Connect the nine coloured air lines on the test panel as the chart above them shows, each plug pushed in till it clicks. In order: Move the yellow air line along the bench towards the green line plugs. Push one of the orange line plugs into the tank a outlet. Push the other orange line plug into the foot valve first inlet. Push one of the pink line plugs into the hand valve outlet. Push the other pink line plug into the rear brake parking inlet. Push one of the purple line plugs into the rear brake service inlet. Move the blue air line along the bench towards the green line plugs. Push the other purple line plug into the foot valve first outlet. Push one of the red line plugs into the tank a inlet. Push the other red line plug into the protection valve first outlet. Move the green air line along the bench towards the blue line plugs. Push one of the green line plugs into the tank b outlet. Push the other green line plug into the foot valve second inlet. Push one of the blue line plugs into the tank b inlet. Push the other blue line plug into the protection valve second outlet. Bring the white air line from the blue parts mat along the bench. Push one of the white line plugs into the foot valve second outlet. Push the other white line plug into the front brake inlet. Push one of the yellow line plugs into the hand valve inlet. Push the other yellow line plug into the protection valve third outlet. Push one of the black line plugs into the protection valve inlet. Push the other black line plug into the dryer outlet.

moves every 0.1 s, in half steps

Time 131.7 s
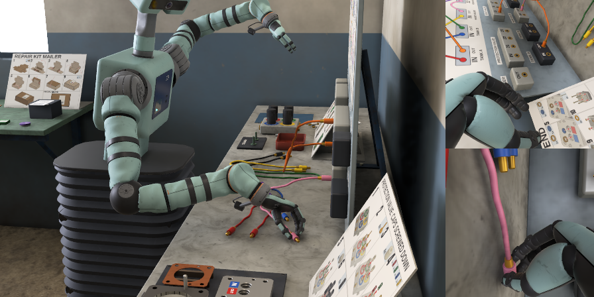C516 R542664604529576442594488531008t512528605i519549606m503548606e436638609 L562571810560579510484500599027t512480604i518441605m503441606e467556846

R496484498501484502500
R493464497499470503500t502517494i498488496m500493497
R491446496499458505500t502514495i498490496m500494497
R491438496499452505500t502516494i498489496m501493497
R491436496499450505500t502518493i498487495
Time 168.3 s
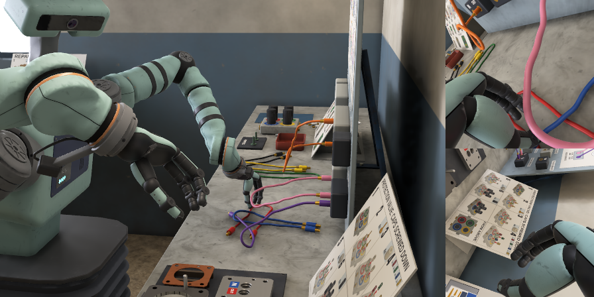C516 R485571420553579468551500586027t513520605i518559606m504559606e382543430 L518656641511599497443504418025t513479604i517442605m503442605e467565669

hold
hold
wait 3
L500496500
hold
hold
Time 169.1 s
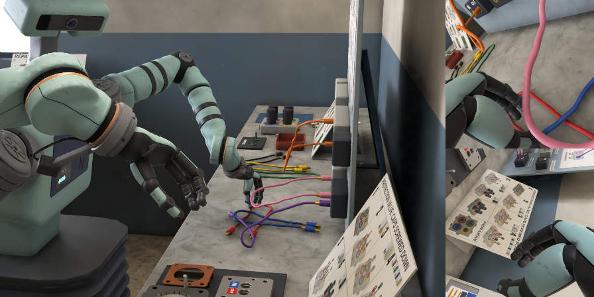C516 R485571420553579468551500586027t513520605i518559606m504559606e382543430 L518656640511599497442504418025t513479604i517442605m503442605e468565669

hold
L499506498
L500516496
L501524497
L499528498498498501500
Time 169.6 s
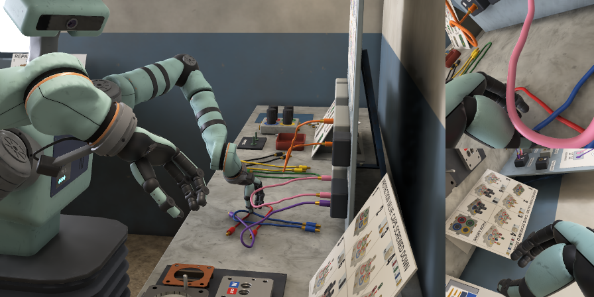C516 R485571420553579468551500586027t513520605i518559606m504559606e382543430 L519660640511599497442504418025t513479604i517442605m503442605e470567667

L498524501
L497518502500500500500
L497510502
L498504501
hold
